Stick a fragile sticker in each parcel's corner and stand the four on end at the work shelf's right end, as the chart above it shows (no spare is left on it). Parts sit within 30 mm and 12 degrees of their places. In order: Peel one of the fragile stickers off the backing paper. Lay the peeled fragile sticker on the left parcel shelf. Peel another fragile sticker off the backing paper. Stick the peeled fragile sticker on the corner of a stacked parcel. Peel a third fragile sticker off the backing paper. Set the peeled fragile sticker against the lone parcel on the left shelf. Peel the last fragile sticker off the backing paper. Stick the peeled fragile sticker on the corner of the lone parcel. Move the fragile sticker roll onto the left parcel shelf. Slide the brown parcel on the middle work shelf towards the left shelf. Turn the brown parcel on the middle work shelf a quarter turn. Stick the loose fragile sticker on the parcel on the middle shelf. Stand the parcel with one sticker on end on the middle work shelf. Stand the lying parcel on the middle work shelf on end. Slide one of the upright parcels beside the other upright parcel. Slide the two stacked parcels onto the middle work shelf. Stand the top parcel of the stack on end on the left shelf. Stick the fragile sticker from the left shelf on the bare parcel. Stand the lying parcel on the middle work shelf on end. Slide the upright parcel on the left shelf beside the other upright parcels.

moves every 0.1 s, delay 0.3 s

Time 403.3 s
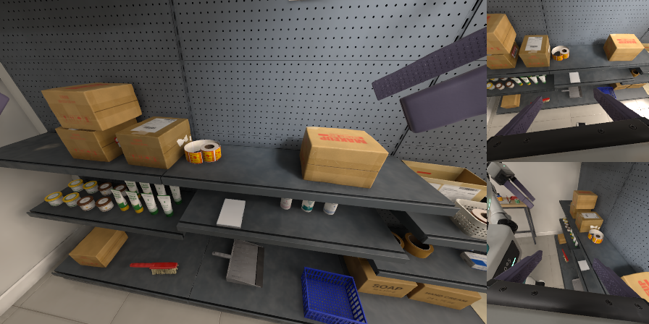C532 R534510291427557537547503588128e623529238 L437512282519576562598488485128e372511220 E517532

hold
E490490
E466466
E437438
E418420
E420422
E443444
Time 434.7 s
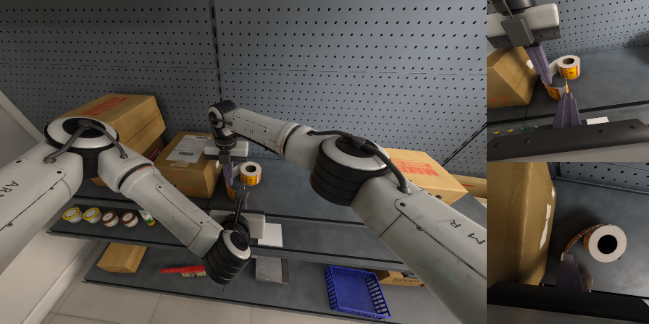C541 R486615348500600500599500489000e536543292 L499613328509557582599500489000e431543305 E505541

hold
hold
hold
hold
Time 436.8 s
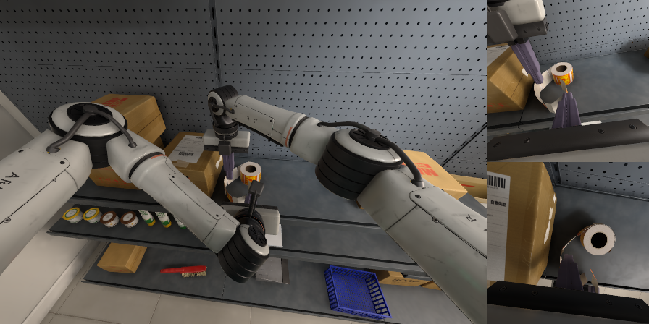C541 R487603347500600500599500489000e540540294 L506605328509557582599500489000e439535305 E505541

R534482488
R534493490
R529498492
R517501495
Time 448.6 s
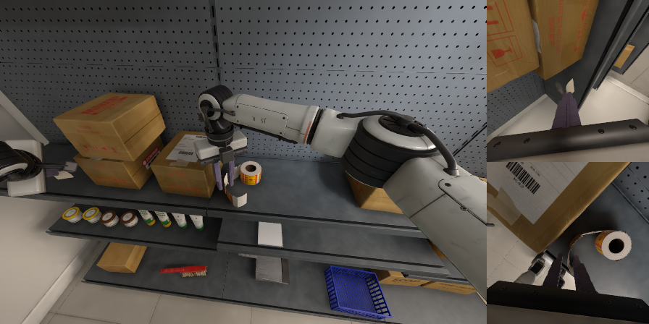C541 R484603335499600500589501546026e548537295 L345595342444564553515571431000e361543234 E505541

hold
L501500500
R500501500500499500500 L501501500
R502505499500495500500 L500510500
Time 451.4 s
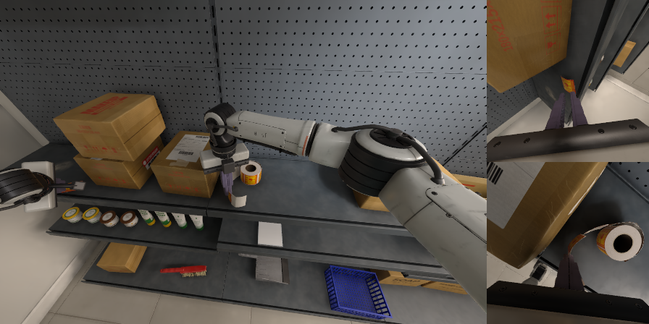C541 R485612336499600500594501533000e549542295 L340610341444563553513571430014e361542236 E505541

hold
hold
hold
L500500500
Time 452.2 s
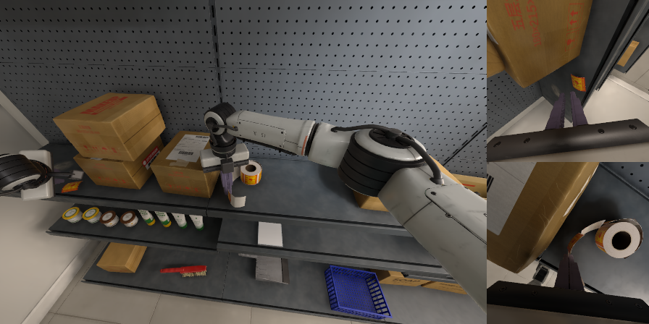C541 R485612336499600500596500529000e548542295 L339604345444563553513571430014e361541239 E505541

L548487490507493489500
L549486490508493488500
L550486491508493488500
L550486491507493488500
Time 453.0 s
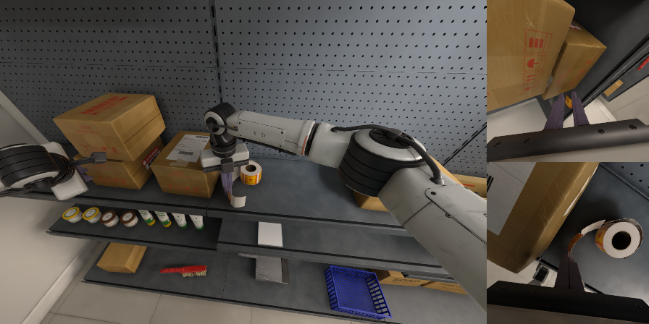C541 R485612336500600500596500529000e548542295 L376594338453568557546574451017e361540240 E505541

L550486491507493488500
L549486491508493488500e513482531
L550487491508493488500e515478533
L550487491508492488500e521479538
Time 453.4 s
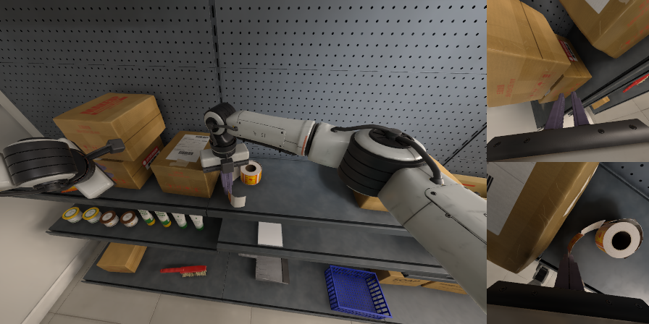C541 R485612336500600500596500529000e548542295 L398587334459569560564569465017e364536249 E505541

L550488490507492487500e526481539
L551492490508492487500e531483541
L550497490508492487500e537488542
L550503489508492486500e541492541
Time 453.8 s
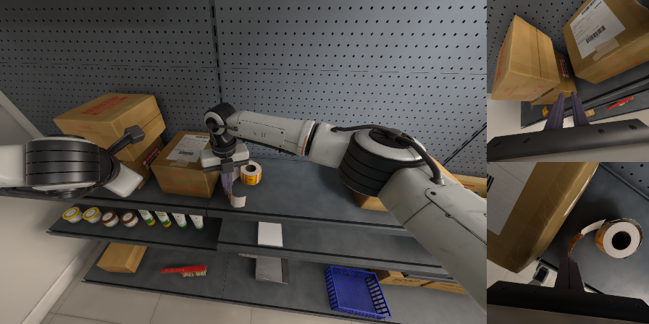C541 R485612336500600500596500529000e548542295 L420581329464568564578559481017e371528265 E505541

R500500500 L549507489509492486500e547485538
L548511489509492486500e557479534
L547513489508492486500e563477528
L546514489508491486500e568480523
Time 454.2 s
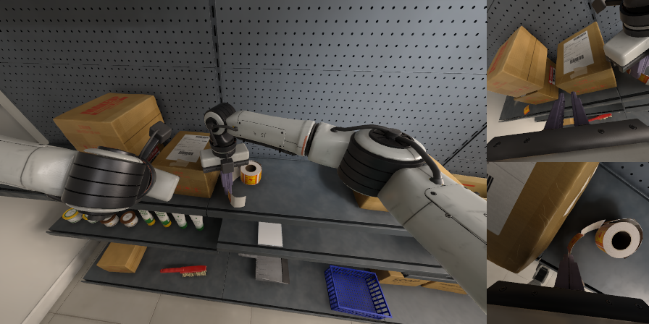C541 R485613336500600500596500529000e548542295 L442581325470566568590543498017e387522283 E505541

L546514489509491486500e573483517
L547514489508492486500e575485508
L545514489508492487500e570494504
L539512490507493488500e560498498
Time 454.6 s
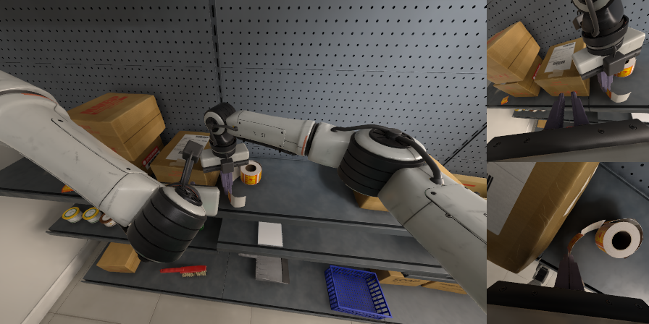C541 R485612336500600500596500529000e548542295 L463586320473562573596524515017e415513296 E505541

L531510492506495490500e545501496
L518505495e523502498
L506502498500500498500e505501500
L500500500500500499500
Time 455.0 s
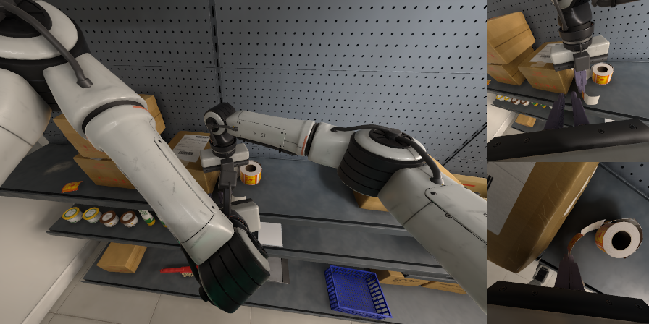C541 R485612336500600500596500529000e548542295 L481592315476558578596504527017e445509298 E505541

hold
hold
hold
hold
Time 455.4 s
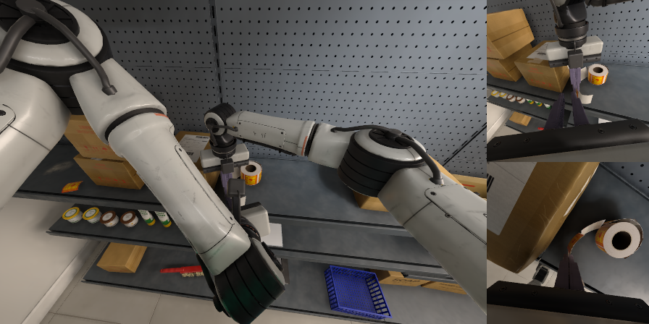C541 R485613336500600500596500529000e548542295 L484593314476557579596500529017e452510298 E505541

L501515505
L502530509
L502535510
L502532510
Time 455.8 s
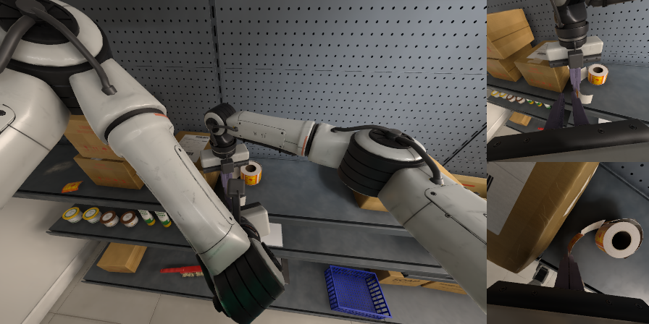C541 R485613336500600500596500529000e548542295 L484594315476557579596500529017e452510298 E505541

L503525511
L505519512
L508511512
L510504511
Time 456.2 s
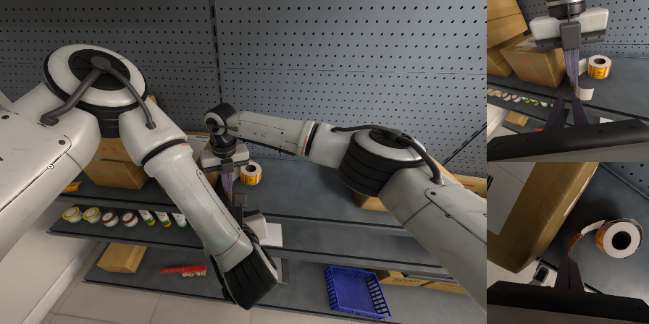C541 R485613336500600500596500529000e548542295 L485608319476557579596500529017e456520300 E505541

L507501510
L501501510e499496499
L498500511
L497499510
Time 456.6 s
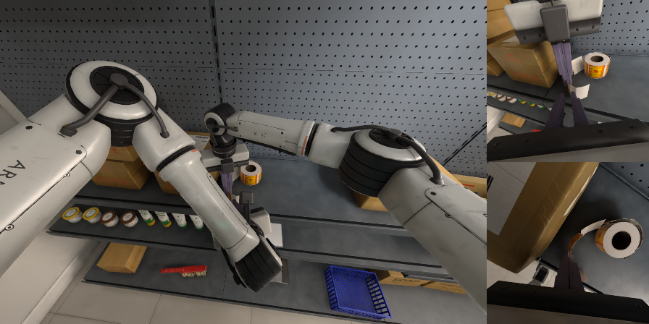C541 R485613336499600500596500529000e548542295 L488612325476557579596500529017e457523301 E505541

L497499506
L497500503
hold
hold
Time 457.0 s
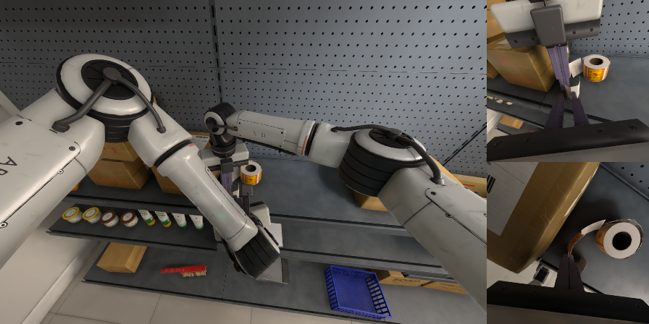C541 R485612336499600500596501529000e548542295 L488612329477557579596500528018e456522301 E505541

hold
hold
L497500498
L498500496
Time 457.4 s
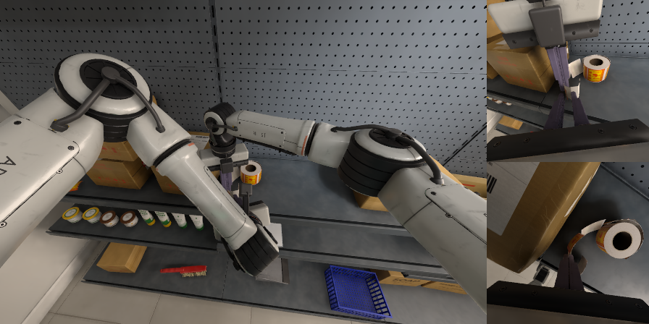C541 R485612336499600500596501529000e548542295 L488612329477557579596500528018e455522301 E505541

L497500496
L496500498
L496500502
L496500506
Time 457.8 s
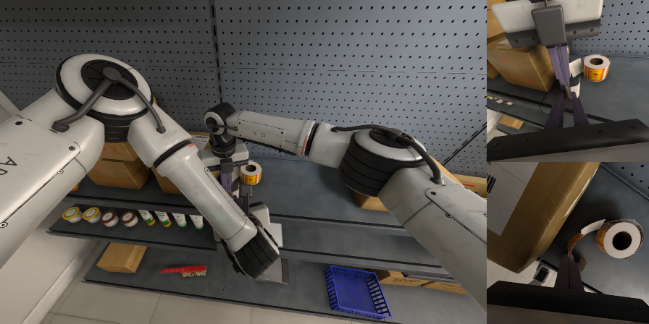C541 R485612336499600500596501529000e548542295 L488612328477557579596500528017e456522301 E505541

hold
L496499504500499501497
hold
L496500502
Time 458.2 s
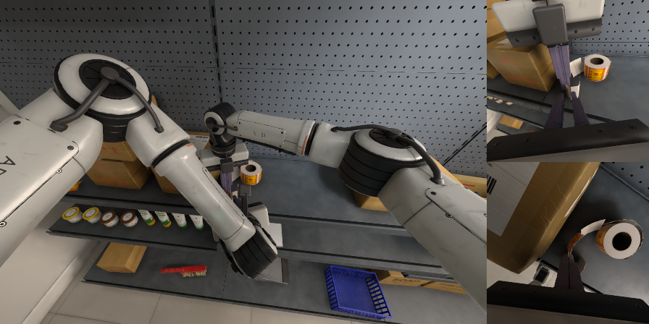C541 R485612337499600501596501529000e548542295 L488612328478558579596500528018e455522301 E505541

hold
hold
hold
hold
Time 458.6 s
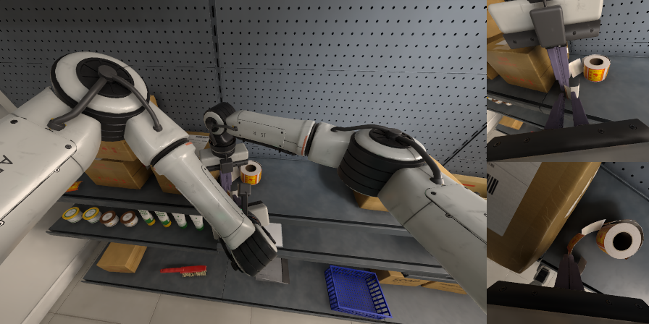C541 R484612336498600501596501529000e548542295 L488612329478558579596500527016e455521301 E505541

L498500502
L501500503
L501501504
L499501504
L498500499
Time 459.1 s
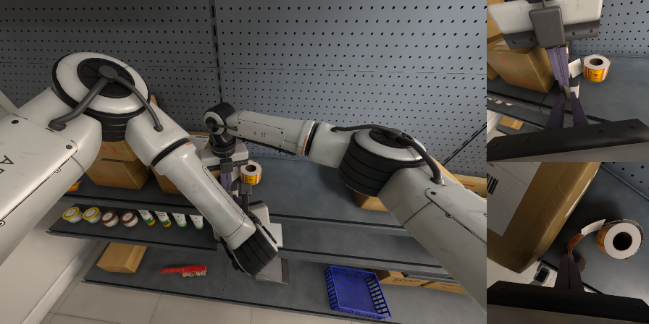C541 R485612336499600500596501529000e548542295 L488612329478558579596500528016e455521301 E505541

L498500494500499500500
hold
L499500498
hold
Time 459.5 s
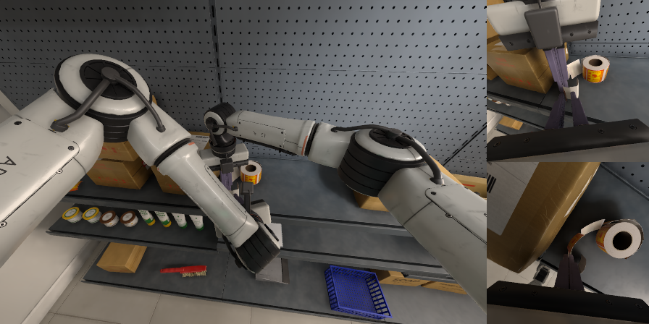C541 R485612336499600500596501529000e548542295 L489612329477557579596500528015e455522301 E505541

hold
hold
hold
L499500501
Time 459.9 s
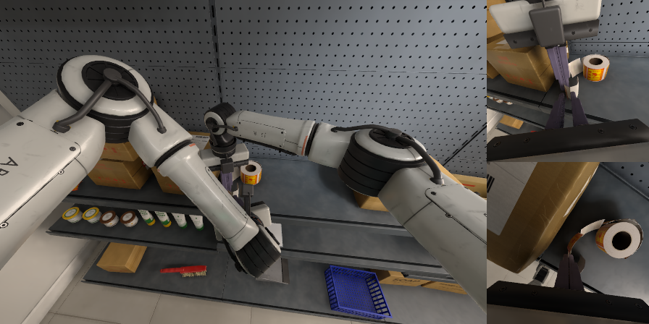C541 R485612336499600500596501529000e548542295 L489612328477558578596500528015e456522301 E505541

hold
hold
hold
hold
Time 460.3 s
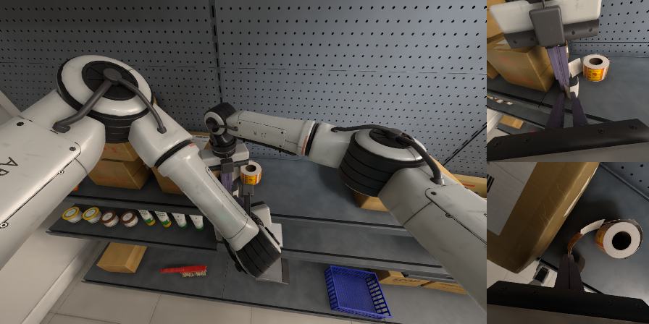C541 R485612336499600500596501529000e548542295 L489612328477558578596500528015e456522301 E505541

L499505501
L500509502e499512503
hold
L499502500
L497501498e497504501
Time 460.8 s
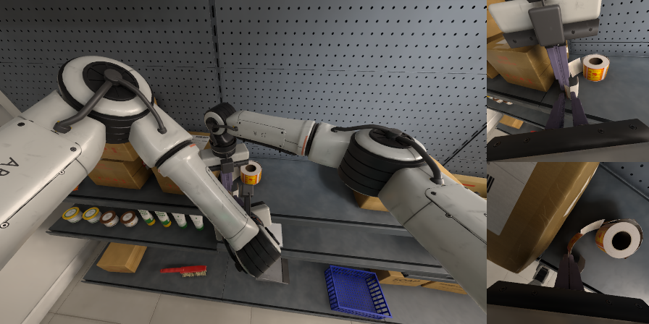C541 R485612336499600500596501529000e548542295 L489613328477558578596500528015e456523301 E505541

L495501497e492506503
L496500498e494505502
hold
hold
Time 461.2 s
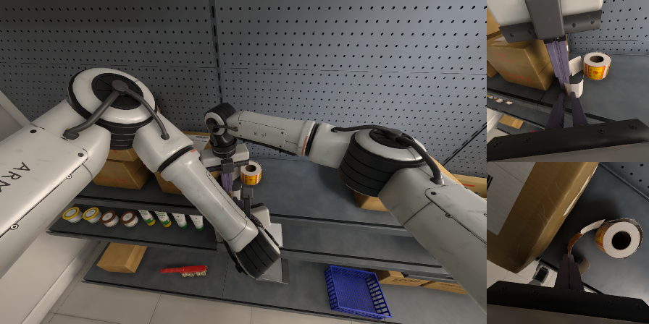C541 R485613336500600500596500529000e548542295 L488615329476557578596500529015e455526302 E505541

hold
L500498502
L500495504
L500494505
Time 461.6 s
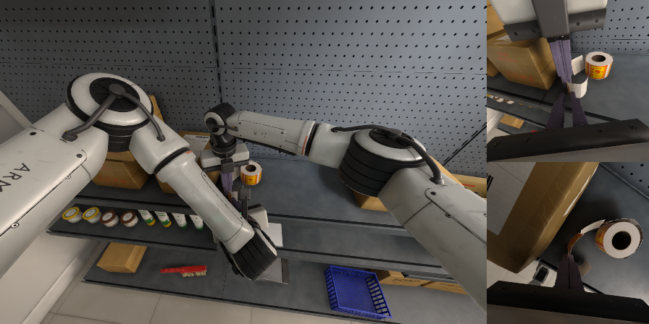C541 R485613336499600500596501529000e548542295 L487615328476557578596500529015e453527303 E505541

L500495503
L500497502
hold
hold
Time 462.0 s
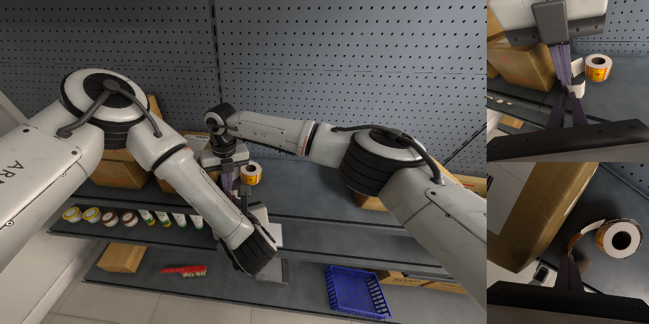C541 R485613336499600500596500529000e548542295 L487613329476558578596500529015e452525302 E505541

hold
L500500500500500500485
hold
hold
hold
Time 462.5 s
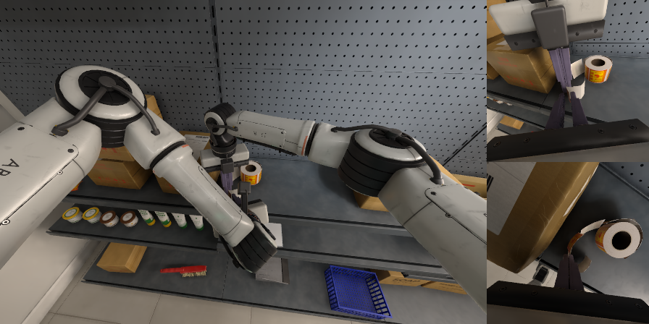C541 R485613336499600500596501529000e548542295 L487612330476558578596500529015e452525302 E505541

hold
hold
hold
hold
